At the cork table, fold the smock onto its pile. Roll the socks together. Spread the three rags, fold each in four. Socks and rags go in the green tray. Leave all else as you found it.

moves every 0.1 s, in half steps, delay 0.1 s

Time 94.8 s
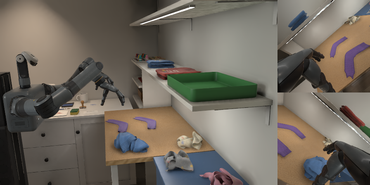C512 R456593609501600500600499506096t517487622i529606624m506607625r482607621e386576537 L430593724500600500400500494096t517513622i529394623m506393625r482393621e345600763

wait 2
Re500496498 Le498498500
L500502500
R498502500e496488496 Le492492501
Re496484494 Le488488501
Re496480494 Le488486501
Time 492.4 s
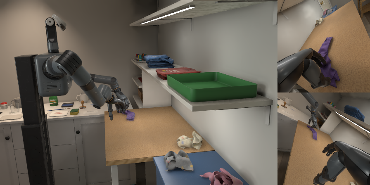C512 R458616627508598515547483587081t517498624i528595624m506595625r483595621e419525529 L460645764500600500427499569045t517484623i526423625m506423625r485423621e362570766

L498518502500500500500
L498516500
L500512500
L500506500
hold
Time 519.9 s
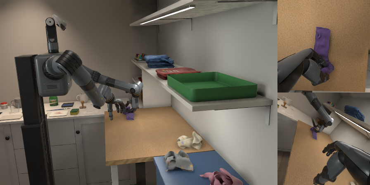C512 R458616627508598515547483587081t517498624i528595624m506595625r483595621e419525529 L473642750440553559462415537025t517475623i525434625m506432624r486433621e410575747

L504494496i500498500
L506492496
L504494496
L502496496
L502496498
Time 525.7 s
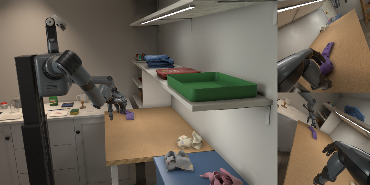C512 R458616627508598515547483587081t517498624i528595624m506595625r483595621e419525529 L456641765511599489427515567060t517492623i527415625m506415625r484415621e353578760

L504520496
L506520494
L509518493
L511514491
L513508487
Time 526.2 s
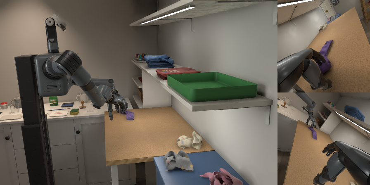C512 R458616627508598515547483587081t517498624i528595624m506595625r483595621e419525529 L457648764511599489427515567060t517492623i527415625m506415625r484415621e356581759

L513506485
L515504485
L513502487
L511502489
L509500493
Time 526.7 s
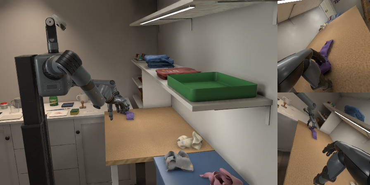C512 R458616627508598515547483587081t517498624i528595624m506595625r483595621e419525529 L460649760511599489427515567060t517492623i527415625m506415625r484415621e358582758

L506500494
hold
hold
hold
L500500498498500498500t500494500i500505500m500505500r500505500
L502500498498500496500
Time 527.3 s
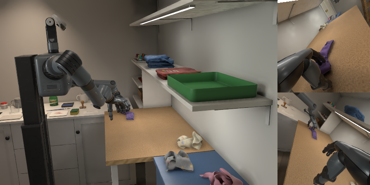C512 R458616627508598515547483587081t517498624i528595624m506595625r483595621e419525529 L462649759511599489427515567060t517492623i527415625m506415625r484415621e359583758

L504502496498498496500t500494500i500505500m500505500r500505500
L504502496496500498500t500496500i500505500m500505500r500505500
L504502496496500498500t500496500i500505500m500505500r500505500
L504502496498500496500i500505500m500505500r500505500
L504502494t500496500i499505500m500505500r500505500
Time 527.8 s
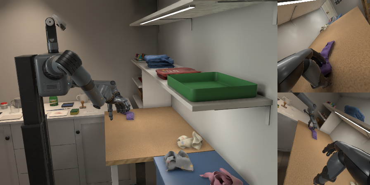C512 R458616627508598515547483587081t517498624i528595624m506595625r483595621e419525529 L463649758514598487427519566046t517486623i526423625m506423625r485423621e359584757

L504504494498500498500t500496500i499505500m500505500r500505500
L504504494t500495500i499505500m500505500r500504500
L504504494498500498500i499506500m500505500r500504500
L506506494t500494500i499506500m500505500r500504500
L506506494i499506500m500505500r500504500
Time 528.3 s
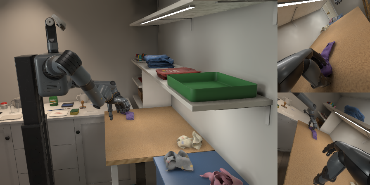C512 R458616627508598515547483587081t517498624i528595624m506595625r483595621e419525529 L464649757516598486428521566037t516484624i526431625m506430625r485429621e360585756

L506506494t500493500i499506500m500505500r500504500
L506506494498500498500i499506500m500505500r500504500
L506506494t501492500i499506500m500505500r500504500
L506508494496500498500t501492500i499507500m500505500r500504500
L509508493t501491500i499507500m500505500r500504500
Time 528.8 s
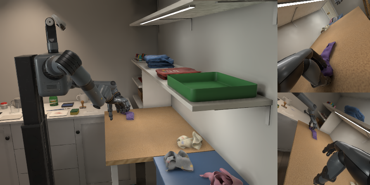C512 R458616627508598515547483587081t517498624i528595624m506595625r483595621e419525529 L465649756516598486428521566027t516482624i525440625m506437625r486436621e360585756

L507508492t501490499i499507499m500506499r500504500
L507508492t501489499i499508499m500506500r500504500
L506508494t500490499i499507499m500505500r500504500
L504506496t500492500m500505500r500504500
Lt500493500m500505500r500504500
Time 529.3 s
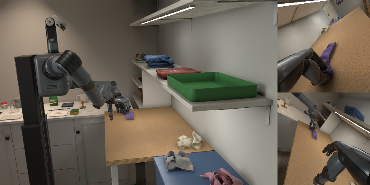C512 R458616627508598515547483587081t517498624i528595624m506595625r483595621e419525529 L466650755517597485428522566010t517473624i524449625m506445625r486441621e361586756

Lt501492499m500505500r500504500
Lt501490499m500505500r500505500
Lt502484496i499507498m500504498r501507500
Lt503473491i499514494m500507496
Lt504464484i498521490m500510494
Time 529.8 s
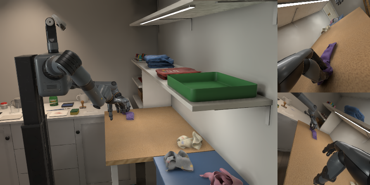C512 R458616627508598515547483587081t517498624i528595624m506595625r483595621e419525528 L467649754517597485428523566002t516469625i524450625m506450625r487449621e361586756

hold
hold
Lm500510495
hold
Lm500511495
hold
Lt505465485
hold
Lm500511494
Lt505464484
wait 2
L500504502502500504500
L500500500506502506500
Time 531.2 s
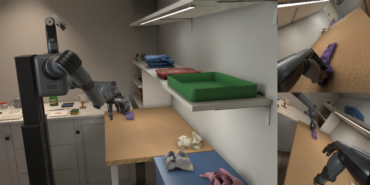C512 R458616627508598515547483587081t517498624i528595624m506595625r483595621e419525529 L467649754517597485428523566000t516467624i524451624m506451625r487452621e361586756

L502494498509504511500
L504488498511504513500e515478519
L508482499513506515500
L508480495515508517500
L511478491517508517500
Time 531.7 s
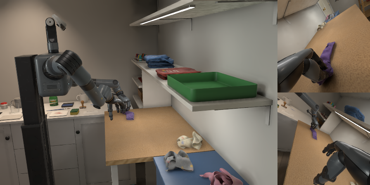C512 R458616627508598515547483587081t517498624i528595624m506595625r483595621e419525529 L468647754505600494429508570000t516467624i524451624m506451625r487452621e364582759

L511480491519508517500
L513482491519510517500
L513482489519510515500
L513484489519510515500
L513486489517510515500
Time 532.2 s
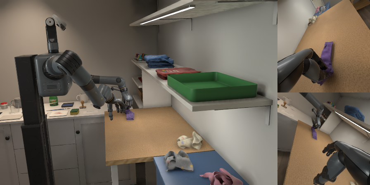C512 R458616627508598515547483587081t517498624i528595624m506595625r483595621e419525529 L470642752490599512436484575000t516467624i524451624m506451625r487452621e373577762

L513488487517512515500
L513492487517512515500
L511496487519512513500
L509498487519514513500
L509498487519514511500
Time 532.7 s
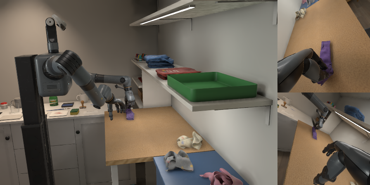C512 R458616627508598515547483587081t517498624i528595624m506595625r483595621e419525529 L473640749479593531448462577000t516467624i524451624m506451625r487452621e384575761

L509498487519514511500
L509500487519514511500
L509500487519516509500
L507500484519516509500
L505502484519514509500
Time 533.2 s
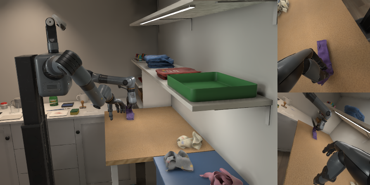C512 R458616627508598515547483587081t517498624i528595624m506595625r483595621e419525529 L475639746475583550464444574000t516467624i524451624m506451625r487452621e394575758

L503504482519514509500
L503504482519514509500
L505506482522514507500
L503510482522514507500
L503512478522514507500
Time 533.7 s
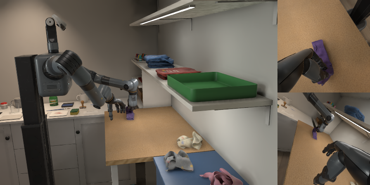C512 R458616627508598515547483587081t517498624i528595624m506595625r483595621e419525529 L476640742477569568478428566000t516467624i524452624m506452625r487452621e401575753

L503512480522514505500
L501512482518512505500
L499510484516510503500
L499508488512508503500
L499506492508504503500
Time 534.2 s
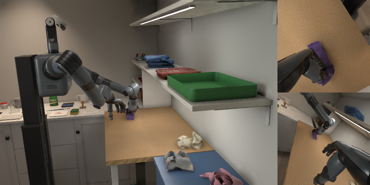C512 R458616627508598515547483587081t517498624i528595624m506595625r483595621e419525529 L477643738482555582489416554000t516467624i524452624m506452625r487452621e407577748

L500502496504502500500
hold
L500500500
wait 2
L500500498
L498502494500502500500
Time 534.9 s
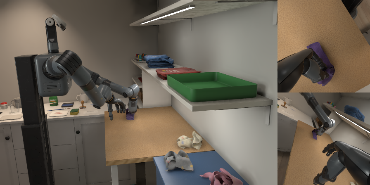C512 R458616627508598515547483587081t517498624i528595624m506595625r483595621e419525529 L477643737483553583490415552000t516467624i524452624m506452625r487452621e408578746

L499502492500504500500
L499502490500504500500
L501500490500504500500
L500500494
hold
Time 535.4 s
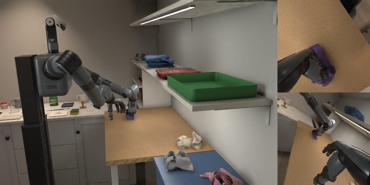C512 R458616627508598515547483587081t517498624i528595624m506595625r483595621e419525529 L477644735486553584491415552000t516467624i524452624m506452625r487452621e408578746

hold
L498500498t505465485i499518491m500509495
L498498496t504474490i499509496m500502497r500495501
L500496494500502498500t502493497i501493500m500490499r499489501
L502494494t501507499i502483501m500482500r498477502
L500494494t501511500i502482500m500485500r499484500
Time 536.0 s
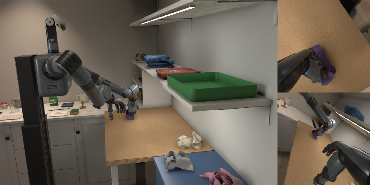C512 R458616627508598515547483587081t517498624i528595624m506595625r483595621e419525529 L477643734487553584491415552002t516465623i524446625m506445624r487445622e408578746

L500494494t500513501i502483499m500487501
L500496494t500506500i501493499m500494500r500498498
L500496494t500501500i500499500m500498500r500499499
L500494494
L500494494
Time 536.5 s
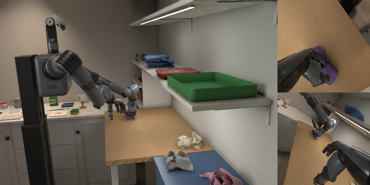C512 R458616627508598515547483587081t517498624i528595624m506595625r483595621e419525529 L477642732487553584491415552029t517476623i526430625m506431624r485431621e408578746

L500496494
L502498496
hold
L500500500
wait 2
L500494494t500501500i500499500m500499500r500499500
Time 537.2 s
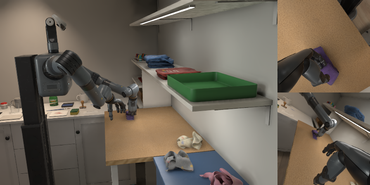C512 R458616627508598515547483587081t517498624i528595624m506595625r483595621e419525529 L477641731487553584491415552028t517476624i526431625m506431624r485431621e409578745

L501490486498500500500t500506500i501494500m500493500r499493500
L503484478496500500500t500512500i501488500m500488500r499488500
L504478476492498499500t500516500i501484500m500484500r499487501
L501470484484496497500t500514500i501487500m500487500r499487500
L500464496476494496500
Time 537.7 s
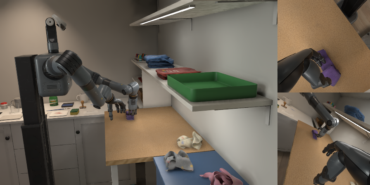C512 R458616627508598515547483587081t517498624i528595624m506595625r483595621e419525529 L478637726487557581490418557055t517488624i527417625m506417625r484418621e410578745

L500464506470494496500
L499470512468492494500
L497478514470490494500
L497482512470490494500
L497486514468492492500
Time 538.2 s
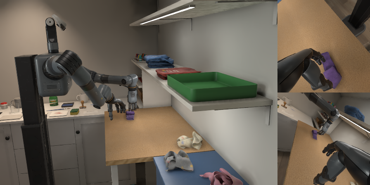C512 R458616627508598515547483587081t517498624i528595624m506595625r483595621e419525529 L477630728485578561482437576066t517495624i527412625m506412625r484412621e403576752

L497490516468494492500
L497494518470494492500
L497498522471494490500
L496500524471494490500
L494500526471494490500
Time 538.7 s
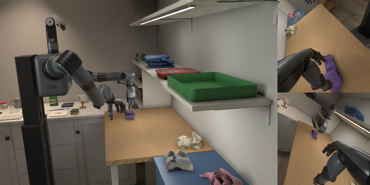C512 R458616627508598515547483587081t517498624i528595624m506595625r483595621e419525528 L477628731490593535473464589066t517495624i527412625m506412625r484412621e393576757

L494502528469494490500
L494502530469494490500
L494504532471494490500
L494506534473494490500
L494506530474496492500
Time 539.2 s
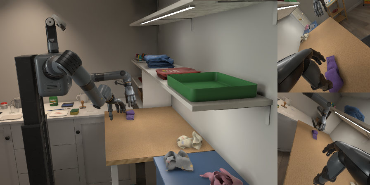C512 R458616627508598515547483587081t517498624i528595624m506595625r483595621e419525528 L476629738498600507466493594066t517495624i527412625m506412625r484412621e384577760

L494506524478496493500
L497506518484496495500
L497504514488498495500
hold
hold
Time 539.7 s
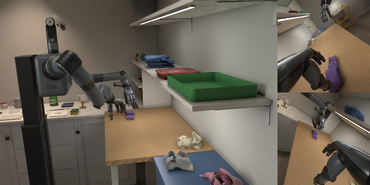C512 R458616627508598515547483587081t517498624i528595624m506595625r483595621e419525529 L475630743504599490463511592066t517495624i527412625m506412625r484412621e380579759

hold
L500502504500498500500t500499500r500503500
L497506508498498500500t500493500i500503500m500502500
L495512512494496498500t500497500i500501500r500502500
L495516514494494498500t500495500i500502500r500501500
L495520518492492497500t500489500i500506500m500504500
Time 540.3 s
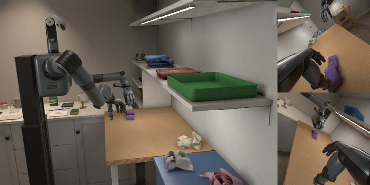C512 R458616627508598515547483587081t517498624i528595624m506595625r483595621e419525529 L475631744505599489462512592062t517491624i527414625m506413625r484414621e379580759

L495524518492492495500t500501500i500501500m500501500
L495528516492492497500
L497530512492494497500
L499530508496496498500
L500530504498496498500e502504496
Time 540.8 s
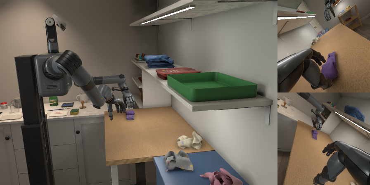C512 R458616627508598515547483587081t517498624i528595624m506595625r483595621e419525529 L474638749509598481456521587059t517490624i527415625m506415625r484415621e378583757

L500530500
L500530498
L502526496
L502520496
L500516494
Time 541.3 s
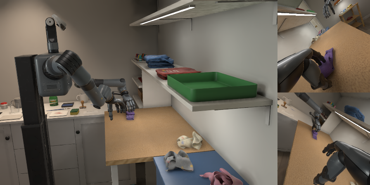C512 R458616627508598515547483587081t517498624i528595624m506595625r483595621e419525529 L474646749510597480455522586060t517491624i527415625m506415625r484415621e380585755

L500512496
hold
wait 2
L500502498t500495500i500504500m500505500r500505500
L502502496
L502502494498502500500i500505500m500505500r500505500
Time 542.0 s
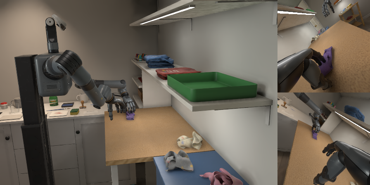C512 R458616627508598515547483587081t517498624i528595624m506595625r483595621e419525529 L475649748510598480455522586059t517491624i527416625m506416625r484416621e380585754

L502502494t500496500i500505500m500505500r500505500
L503504492t500496500i500505500m500505500r500505500
L503504492t500496500i500505500m500505500r500505500
L503504492498500500500i499505500m500505500r500505500
L505504492t500495500i499506500m500505500r500505500
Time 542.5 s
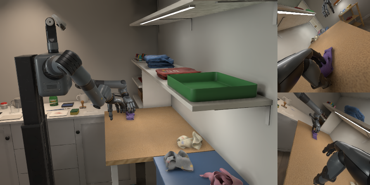C512 R458616627508598515547483587081t517498624i528595624m506595625r483595621e419525529 L475649747510597480455523587047t516487624i526423625m506424625r485424621e381586754

L505506492t500495500i499506500m500505500r500505500
L505506492t500495500i499506500m500505500r500505500
L505506492t500494500i499506500m500505500r500505500
L505506492t501493500i499507500m500505500r500505500
L505508492i499507500m500505500r500505500
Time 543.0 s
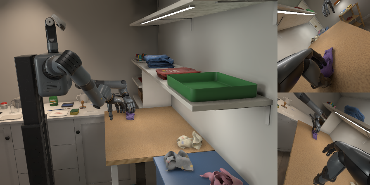C512 R458616627508598515547483587081t517498624i528595624m506595625r483595621e419525529 L476649746510597480455523587039t516487624i525431625m506431625r485432621e382586753

L505508492t500493500i499507500m500505500r500505500
L503508492t500492500i499508499m500505500r500505500
L503508492t500491500i499508499m500505500r500505500
L505508492t501491499i499508499m500505500r500505500
L504508494t501491499i499507499m500505500r500505500
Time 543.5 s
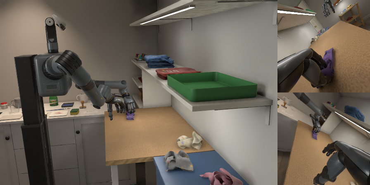C512 R458616627508598515547483587081t517498624i528595624m506595625r483595621e419525529 L477649744510597479456523587024t516480624i525440625m506438625r486439621e382586753

L502508496t501492499i499507499m500505500r500505500
L502508496t500493500i499506500m500504501r500505500
Lt500494500i499506499m500505500r500505500
L500508500t500498500i499506499m500505500r501506500
Li500503499m500506499r501506500
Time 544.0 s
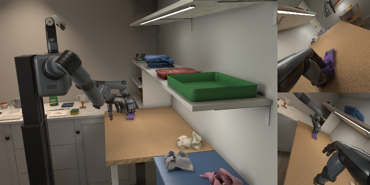C512 R458616627508598515547483587081t517498624i528595624m506595625r483595621e419525528 L478649742511597479456524586011t516474624i524447625m506445625r487446621e383587752

Lt501494499m500501499
Lt502482496i499508497m500503498
Lt503470491i499514494m500506497
Lt504464486i498519491m500509496
Li498520491
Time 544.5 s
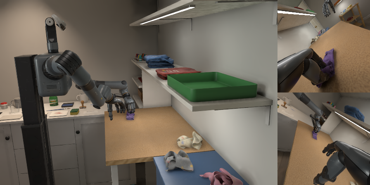C512 R458616627508598515547483587081t517498624i528595624m506595625r483595621e419525528 L478649742511597479456524586008t516472624i524449625m506447624r487452622e383587752

Lt505467486m500510495
hold
Lt505466486i498521490
Lm500510495
Lm500511495
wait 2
L500506500504500502500
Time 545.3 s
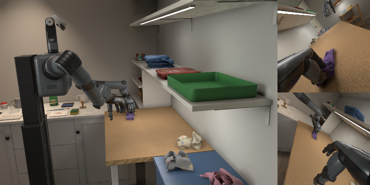C512 R458616627508598515547483587081t517498624i528595624m506595625r483595621e419525529 L477649742511597479456524586005t516470624i524449625m506448624r487452622e383587752

L500502500508500503500
L500496498510502505500
L502490496514504507500
L504484494517506509500
L505480492521506509500
